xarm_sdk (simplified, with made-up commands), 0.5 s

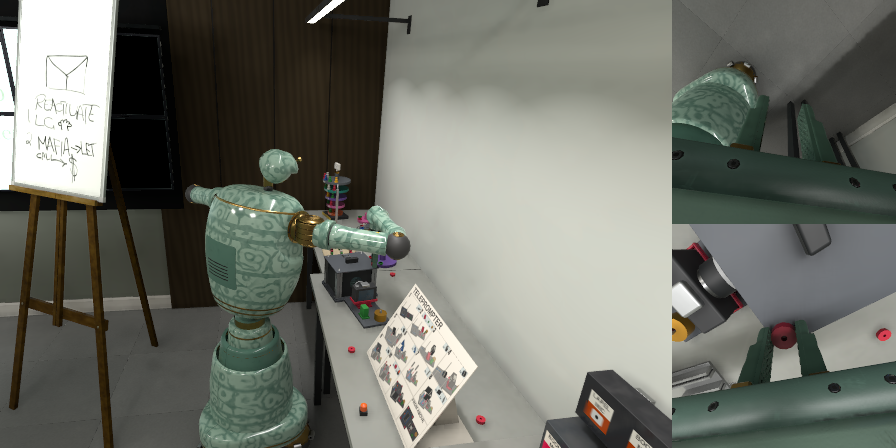R 417 -314 154, 0 0 -100, 73 68 0, 24. L 334 357 53, -1 0 -100, 98 -18 -1, 32. Base. Camera -946 -1205 919, 73 59 -35, 64 -77 4
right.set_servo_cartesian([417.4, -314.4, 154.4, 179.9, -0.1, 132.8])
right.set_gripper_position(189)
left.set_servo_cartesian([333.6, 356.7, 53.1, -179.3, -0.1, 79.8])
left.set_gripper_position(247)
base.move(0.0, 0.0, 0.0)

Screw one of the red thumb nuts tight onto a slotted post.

right.set_servo_cartesian([417.2, -313.8, 154.9, 180.0, -0.1, 115.6])
right.set_gripper_position(104)
left.set_servo_cartesian([333.6, 357.1, 52.9, -179.5, -0.1, 79.8])
base.move(0.0, -0.2, 0.0)
